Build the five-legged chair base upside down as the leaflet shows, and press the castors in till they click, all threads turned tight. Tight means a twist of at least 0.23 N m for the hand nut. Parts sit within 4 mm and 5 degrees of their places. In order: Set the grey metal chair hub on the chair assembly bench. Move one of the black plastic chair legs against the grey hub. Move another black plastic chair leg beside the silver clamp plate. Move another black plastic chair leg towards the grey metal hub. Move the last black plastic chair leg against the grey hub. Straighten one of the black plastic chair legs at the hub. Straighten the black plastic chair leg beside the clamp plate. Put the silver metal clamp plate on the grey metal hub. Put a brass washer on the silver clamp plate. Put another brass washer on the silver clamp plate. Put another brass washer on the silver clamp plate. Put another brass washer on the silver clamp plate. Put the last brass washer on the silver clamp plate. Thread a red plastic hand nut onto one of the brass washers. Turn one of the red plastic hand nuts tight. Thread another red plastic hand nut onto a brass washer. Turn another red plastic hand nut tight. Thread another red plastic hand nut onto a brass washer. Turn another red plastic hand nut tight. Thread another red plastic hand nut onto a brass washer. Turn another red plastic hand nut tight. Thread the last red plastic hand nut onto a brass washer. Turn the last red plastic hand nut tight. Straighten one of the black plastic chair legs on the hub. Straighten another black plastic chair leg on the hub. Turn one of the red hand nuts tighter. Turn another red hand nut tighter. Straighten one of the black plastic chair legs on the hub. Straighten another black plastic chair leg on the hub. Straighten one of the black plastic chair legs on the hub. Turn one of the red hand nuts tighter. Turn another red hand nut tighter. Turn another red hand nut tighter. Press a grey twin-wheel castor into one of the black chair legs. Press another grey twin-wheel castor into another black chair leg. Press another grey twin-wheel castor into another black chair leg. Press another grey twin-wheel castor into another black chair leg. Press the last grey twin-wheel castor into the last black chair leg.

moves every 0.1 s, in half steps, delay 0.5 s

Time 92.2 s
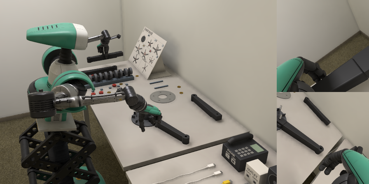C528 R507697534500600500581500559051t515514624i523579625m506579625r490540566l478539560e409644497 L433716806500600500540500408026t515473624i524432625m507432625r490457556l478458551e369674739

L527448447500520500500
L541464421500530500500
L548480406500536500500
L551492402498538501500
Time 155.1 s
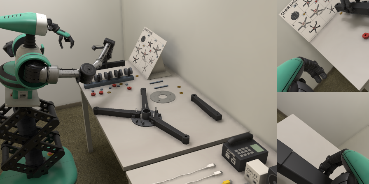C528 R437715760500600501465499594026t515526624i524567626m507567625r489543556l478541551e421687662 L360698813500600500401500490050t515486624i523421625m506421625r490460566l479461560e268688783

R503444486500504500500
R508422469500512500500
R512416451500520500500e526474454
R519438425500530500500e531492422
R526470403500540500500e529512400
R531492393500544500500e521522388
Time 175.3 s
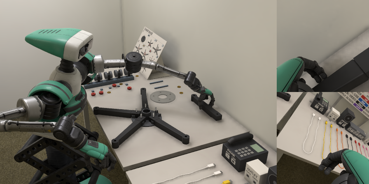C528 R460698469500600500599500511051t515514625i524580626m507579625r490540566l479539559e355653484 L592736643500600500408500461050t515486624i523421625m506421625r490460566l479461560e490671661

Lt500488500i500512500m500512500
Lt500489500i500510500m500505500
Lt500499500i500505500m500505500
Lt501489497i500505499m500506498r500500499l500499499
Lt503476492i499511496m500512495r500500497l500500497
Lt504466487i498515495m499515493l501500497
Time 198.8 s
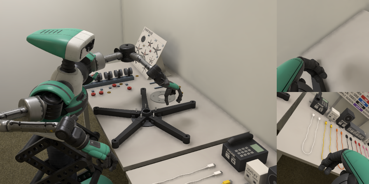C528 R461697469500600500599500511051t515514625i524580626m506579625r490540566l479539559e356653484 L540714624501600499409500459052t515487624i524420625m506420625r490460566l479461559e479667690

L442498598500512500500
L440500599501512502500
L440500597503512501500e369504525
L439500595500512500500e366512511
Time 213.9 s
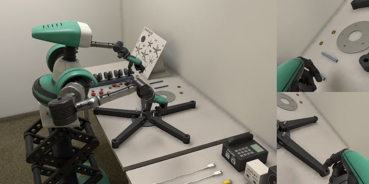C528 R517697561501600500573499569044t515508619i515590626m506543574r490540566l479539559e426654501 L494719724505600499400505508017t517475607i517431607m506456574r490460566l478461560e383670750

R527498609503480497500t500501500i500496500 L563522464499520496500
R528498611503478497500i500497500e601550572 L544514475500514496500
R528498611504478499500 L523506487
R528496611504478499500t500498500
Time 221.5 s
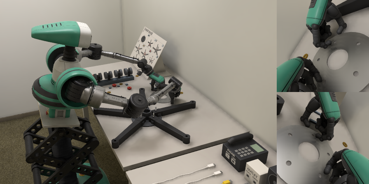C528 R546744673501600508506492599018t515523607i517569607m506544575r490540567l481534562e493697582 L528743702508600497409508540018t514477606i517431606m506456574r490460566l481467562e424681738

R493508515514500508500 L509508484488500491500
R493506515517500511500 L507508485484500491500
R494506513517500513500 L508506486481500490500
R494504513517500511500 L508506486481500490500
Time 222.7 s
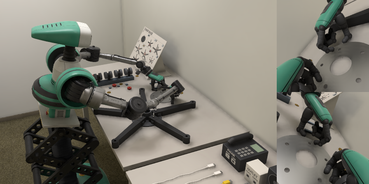C528 R545742675491597524508477597023t511519608i517569607m506544575r490540567l481534562e492700581 L529741701517597481410523537022t511480608i517431608m506456574r490460566l481467562e420686739

R488450515493500515500 L505448485488500513500e521474492
R490446514494500513500 L505444485490500512500
R488444515493500511500 L505442485493498509500
R488444513496500508500 L505444485496498506500
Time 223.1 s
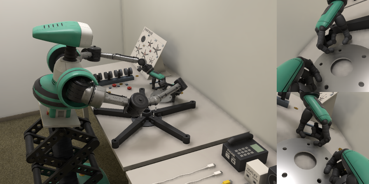C528 R546738675482596520510481598024t510518609i517569607m506544575r490540567l481534562e493696584 L529737701510596475409519536022t510481609i517431608m506456574r490460566l481467562e421685739

R488448513 L505446483
R490454512 L505454483
R490464514 L503462484497500499500
R490476514 L503476484
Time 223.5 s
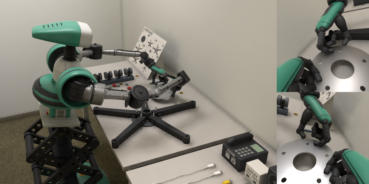C528 R545729675473595515511488599024t510518609i517569607m506544575r490540567l481534562e494689590 L529728701500595469407512535022t510481609i517431608m506456574r490460566l481467562e424681738

hold
hold
hold
B496500501
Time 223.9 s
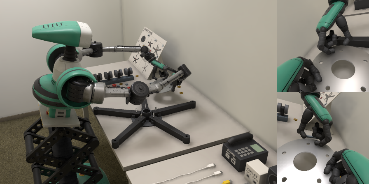C528 R545721674471595513512490599024t510518609i517569607m506544575r490540567l481534562e495684591 L529720701498595468407510535022t510481609i517431608m506456574r490460566l481467562e425678738

B484501501
B471502500
B467502500
B474502500
R490494514 L505492485
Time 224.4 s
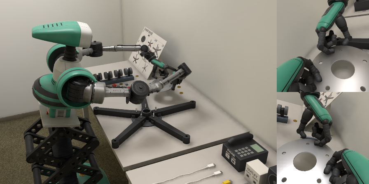C528 R545719674471595513511490599024t510518609i517569607m506544575r490540567l481534562e495683591 L529718701499595468407511535022t510481609i517431608m506456574r490460566l481467562e425677738

hold
hold
hold
hold
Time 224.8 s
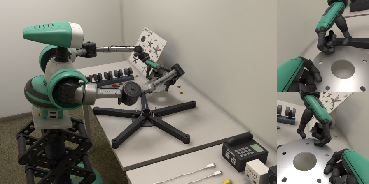C528 R536719672471595513511490599024t509518609i517569607m506544575r490540567l481534562e486683589 L519718698499595468407511535022t510481609i517431608m506456574r490460566l481467562e416677735

hold
hold
hold
hold
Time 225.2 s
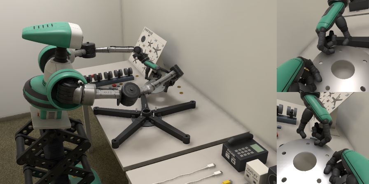C528 R534720671470594513512490599024t509518609i517569607m506544575r490540567l481534562e483683588 L518719697498595468407510535022t510481609i517431608m506456574r490460566l481467562e413677734

hold
R490498474499502503500 L492498473499502503500
R484502446498504505500 L487502447498504505500
R481506420498506505500 L484506423498504507500
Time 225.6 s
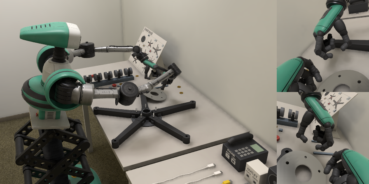C528 R531718673470594514511489599018t516524606i517569607m506544575r490540567l481534562e483683588 L517717695499594467407511535017t517476606i517431608m506456574r490460566l481467562e413677734

R478506406496506508500 L483504413496506508500
R474506401497506510500 L481504407496506508500
R472504402497504510500 L478504406496506508500e520494486
R472506402495504510500 L480504405496506508500e524492483
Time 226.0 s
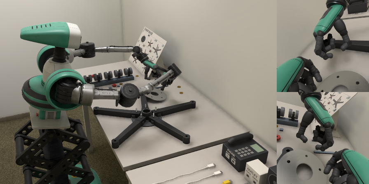C528 R530719670469594513513490599018t516524606i517569607m506544575r490540567l481534562e483684586 L516717692497594466407510535017t517476606i517431608m506456574r490460566l481467562e414677734

R474506401495506510500 L480504405495506508500e527494480
R472508402496506512500e473500410 L480504405495506510500
R472506402496506512500 L480504405497508510500
R474506405495504510500 L480504410496508508500
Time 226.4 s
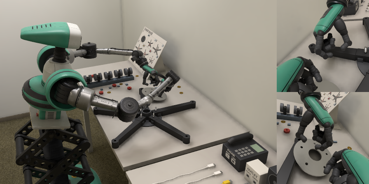C528 R525720651465593513518493598018t516524606i517569607m506544575r490540567l481534562e483692565 L512719673491593465408506539017t517476606i517431608m506456574r490460566l481467562e416677732

R478508417496504508500 L481506420496506508500
R484518444498502507500 L487516447
R492524473 L495524474
R499518492499500503500 L500520494
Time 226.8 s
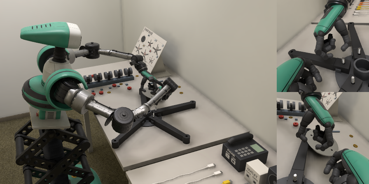C528 R520721633460591513522496598018t516524606i517569607m506544575r490540567l481534562e478694545 L508720656484591463409501542017t517476606i517431608m506456574r490460566l481467562e422676728

L500508500
hold
hold
hold
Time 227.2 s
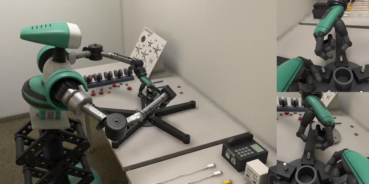C528 R515724616456589512525499597018t516524606i517569607m506544575r490540567l481534562e471693531 L504721640477590462411497546017t517476606i517431608m506456574r490460566l481467562e427677722

R504480494 L497480514e495486508
R509462497501500497500 L496464529500502500500e485480518
R515466531503504490500 L502468559502504493500e475488526
R517486570505506485500 L510488586504506488500
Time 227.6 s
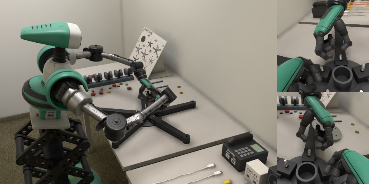C528 R515726615455588512525500597018t516524606i517569607m506544575r490540567l481534562e471694531 L504724639478590462411497546017t517476606i517431608m506456574r490460566l481467562e428678722

R521496597506506483500 L517500605504506488500
R523498604506506481500 L519506610504506488500
R524498606506508481500 L519504610505506485500
R523498604506508481500e523500562 L519504608505506483500e471508519
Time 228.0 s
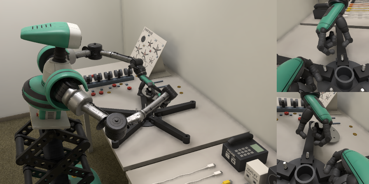C528 R517721615456589513526499597018t516524606i517569607m506544575r490540567l481534562e471693531 L504720643478590462412498547017t517476606i517431608m506456574r490460566l481467562e426676723

R520498601506508481500 L519504608505506483500e476506515
R520498595506508481500 L519504608505506485500e483508511
R516500577505508483500 L518504606503506486500e488510507
R512500555504506488500 L517504598503504486500
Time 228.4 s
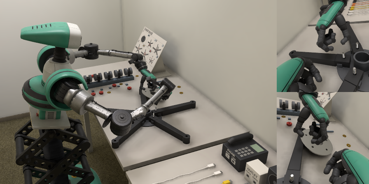C528 R522721635468593517529492595018t516524606i517569607m506544575r490540567l481534562e476694541 L508720665486593466414505551017t517476606i517431608m506456574r490460566l481467562e420678729

R507498530 L512504579504504488500
L507502555504502492500
L506500528
L502500510
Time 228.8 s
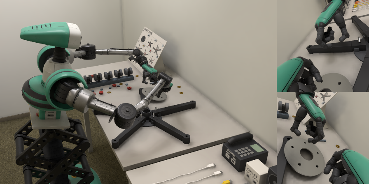C528 R527721655481596521533486593018t516524606i517569607m506544575r490540567l481534562e481694554 L512720688495595469417514555017t517476606i517431608m506456574r490460566l481467562e415680733

hold
hold
hold
hold
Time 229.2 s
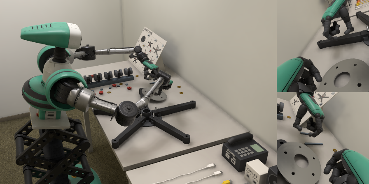C528 R528721661485596523534483593018t516524606i517569607m506544575r490540567l481534562e482694560 L515721703502596470420519557017t517476606i517431608m506456574r490460566l481467562e414681733

L501498497
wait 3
B500503497
B500513489
B501527477
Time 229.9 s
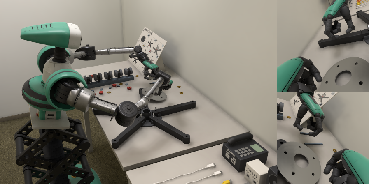C528 R528721661485596523534483593018t516524606i517569607m506544575r490540567l481534562e482695560 L516721703502596471420519557017t517476606i517431608m506456574r490460566l481467562e414681733

B502541466
B503550458
B504555453
B504556452
B503554454
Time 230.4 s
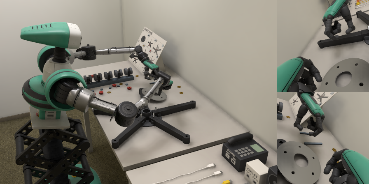C528 R529721660485596524535483592018t516524606i517569607m506544575r490540567l481534562e480695560 L516721702501596471420518558017t517476606i517431608m506456574r490460566l481467562e415681734

B502547460
B502537469
B501523481
hold
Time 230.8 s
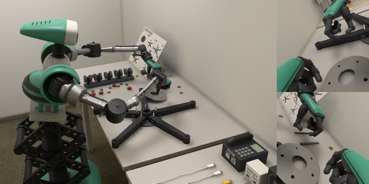C528 R527721662488596525545483588018t516524606i517569607m506544575r490540567l481534562e468695567 L520721706498596471428519566017t517476606i517431608m506456574r490460566l481467562e423681748

hold
hold
hold
hold
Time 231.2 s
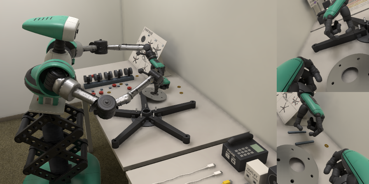C528 R526721663491596526554483582018t516524606i517569607m506544575r490540567l481534562e456695576 L523721707495596471435519574017t517476606i517431608m506456574r490460566l481467562e433681760

hold
hold
hold
hold
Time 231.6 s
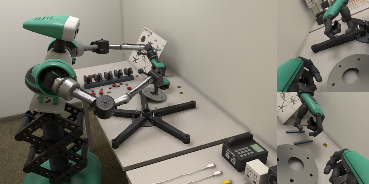C528 R526721662492596526556483581018t516524606i517569607m506544575r490540567l481534562e455694577 L524721706494596472437519575017t517476606i517431608m506456574r490460566l481467562e434681762

hold
R498520505 L496520501
R497542510 L494540500
R496556512498500501500 L491552499
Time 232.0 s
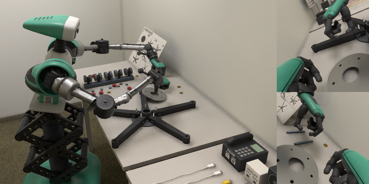C528 R526721663492596526556483581018t516524606i517569607m506544575r490540567l481534562e455695577 L524721707494596471437519575017t517476606i517431608m506456574r490460566l481467562e434681762

R498552511 L493548498502500499500
R497548510 L496542500
R498540507499502498500 L497534497
R499530503 L497526499
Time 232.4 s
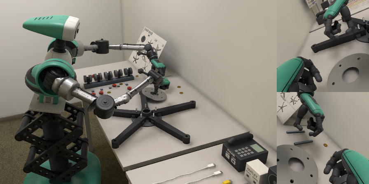C528 R526721663492596526556483581018t516524606i517569607m506544575r490540567l481534562e454695577 L524721707494596471437519575017t517476606i517431608m506456574r490460566l481467562e433682762

R498522501 L497522499
R498520501 L499518498
R499520503 L499516498
R501512502 L499510498
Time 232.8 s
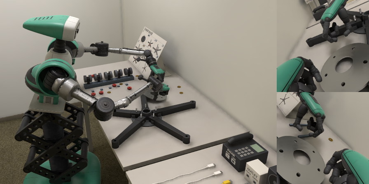C528 R525733666491596525556484581018t516524606i517569607m506544575r490540567l481534562e453699579 L523733707494596472437518576017t517476606i517431608m506456574r490460566l481467562e432687762

L500504500
L500500500
hold
hold
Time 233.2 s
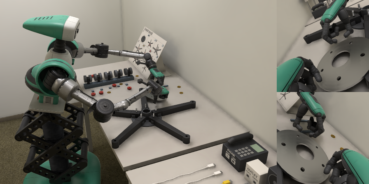C528 R525739666492597525557484581018t516524606i517569607m506544575r490540567l481534562e452702580 L523738707494596472437518575017t517476606i517431608m506456574r490460566l481467562e432689761

R500498504 L500498496
R500498511 L503498490
R499498513 L501498487
R499498513 L500498487
R500500511 L500498489
R499500509 L500498489e506492498
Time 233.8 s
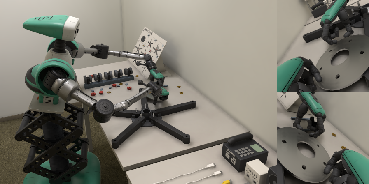C528 R525741666492597525557484581018t516524606i517569607m506544575r490540567l481534562e452702580 L523739707494596472437518575017t517476606i517431608m506456574r490460566l481467562e432690761

R498500507 L501500491
R498498507 L500498494
L498496494
R500496504501500497500 L499494496499502498500
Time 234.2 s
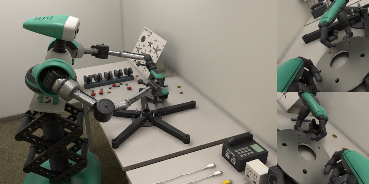C528 R525740669492597525557484581018t516524606i517569607m506544575r490540567l481534562e453702582 L523739704494596472437518575017t517476606i517431608m506456574r490460566l481467562e433690760

R499492503502500493500 L499490496500502494500
R496488501502500493500 L499488496501500491500
R496484501503500490500 L499482498501498491500
R499480503503500490500 L499480498501500491500
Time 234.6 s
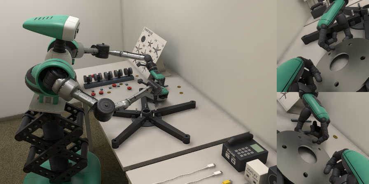C528 R525741670492597525557484581019t516523606i517569607m506544575r490540567l481534562e453702583 L523739703494596472437518575018t517477606i517431608m506456574r490460566l481467562e434689759

R499478503503500490500 L501476497500500489500
R499476503503500490500e500490487 L499474498499500492500
R498476501 L499474498500500494500
R498476501500500496500 L499474496500500496500
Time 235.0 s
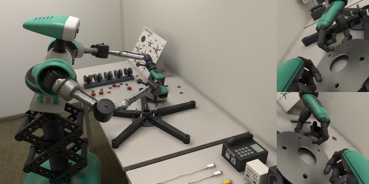C528 R525740670495597525556482581020t515522607i517569607m506544575r490540567l481534562e453703582 L523738703497596472438520576019t516477607i517431608m506456574r490460566l481467562e433689761

R498480501 L499480498
R499484503 L499484498
hold
hold
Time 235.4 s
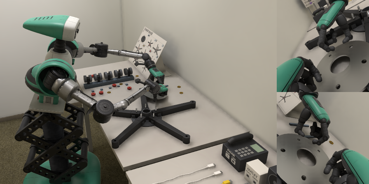C528 R525737671501596527555477580020t515521607i517569607m506544575r490540567l481534562e452702579 L524735703503596473439523576019t516477607i517431608m506456574r490460566l481467562e431688763

R496494501
hold
hold
R498496507 L500496494
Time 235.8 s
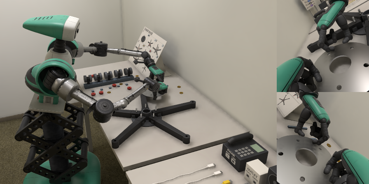C528 R525733670504596527554475580020t515521607i517569607m506544575r490540567l481534562e452701578 L524731703505596473440525576019t516477607i517431608m506456574r490460566l481467562e430687764

R498496511 L500496489
hold
R496496508
hold
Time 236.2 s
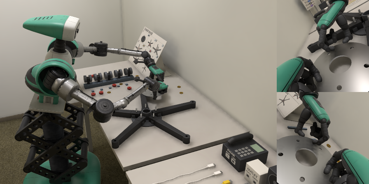C528 R525733670504596527554475580020t515521607i517569607m506544575r490540567l481534562e452701578 L524731703505596473440525576019t516477607i517431608m506456574r490460566l481467562e430687764

hold
R496500508 L497500491
R496506508 L497506491
R496510508 L497512492
R496512508 L499514492
R496514508 L499512492
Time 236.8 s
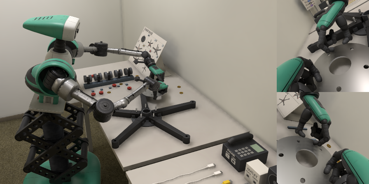C528 R526733671504596527554475580021t514520607i517569607m506544575r490540567l481534562e452701579 L524731702505596473440525576020t514478607i517431608m506456574r490460566l481467562e431687763

R498512505 L499510492
R498508505 L499508492
R498504505 L497506492
R496502501 L497500497
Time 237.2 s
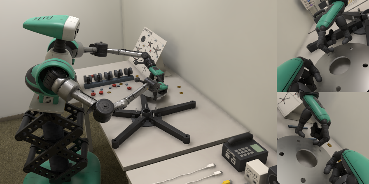C528 R526734671504596527554475580021t513520608i517569607m506544575r490540567l481534562e452701579 L524732702505596473440525576020t514478608i517431608m506456574r490460566l481467562e430687763

R497498497 L498498501
R498498490 L498496507
R500498487 L498496511
R500500487 L499498513
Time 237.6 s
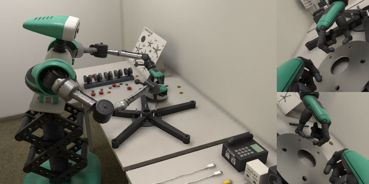C528 R526738671504596527554475580021t514520608i517569607m506544575r490540567l481534562e452703580 L524736702505596473440525576020t514478608i517431608m506456574r490460566l481467562e431689763

R498502490 L498504511
R498510494 L498510507
R499510498 L499512503
R500506500 L500506500
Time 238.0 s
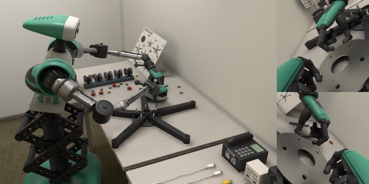C528 R525738671504596527554475580021t515521607i517569607m506544575r490540567l481534562e451703579 L524736703505596473440525576019t516478607i517431608m506456574r490460566l481467562e430689763

hold
hold
hold
R504502499 L501504497
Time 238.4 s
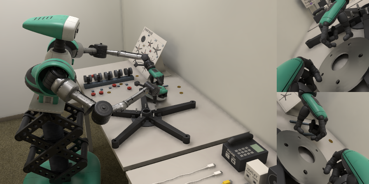C528 R525739668504596527554475580018t516524606i517569607m506544575r490540567l481534562e450703578 L523737705505596473440525576017t517476606i517431608m506456574r490460566l481467562e430690763

R506506500 L503510497
R505508502 L503510497
R501506504 L501506497
R500502506 L500502496
R499500509 L499502492
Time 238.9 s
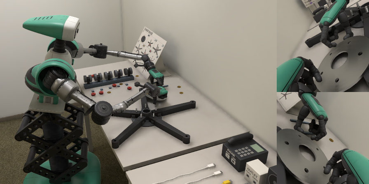C528 R525740668504596527554475580018t516524606i517569607m506544575r490540567l481534562e450704578 L523738705505596473440525576017t517476606i517431608m506456574r490460566l481467562e430690763

R499500509 L498502490
R499500509 L500502489e503494501
R500500511 L500502489e504494500
R500500511 L500500489e502498499
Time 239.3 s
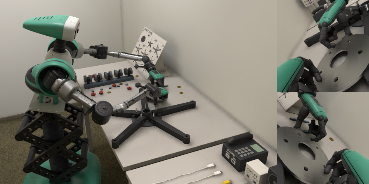C528 R526741669504596527554475580018t516524606i517569607m506544575r490540567l481534562e451704579 L524740704505596473440525576017t517476606i517431607m506456574r490460566l481467562e430691762

R498498507 L499498492e499498498
R499494503 L499496492
R499490503 L498492494
R499486503 L499486496
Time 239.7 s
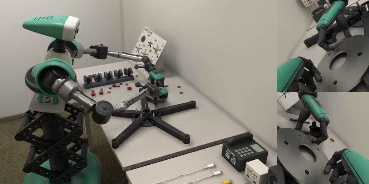C528 R526742670504596527554475580018t516524606i517569607m506544575r490540567l481534562e451704580 L524740703505596473440525576018t517476606i517431607m506456574r490460566l481467562e431691762

R499480503 L499480498
R500476500 L499476498
R497474499 L499474498
R497474499 L500472500
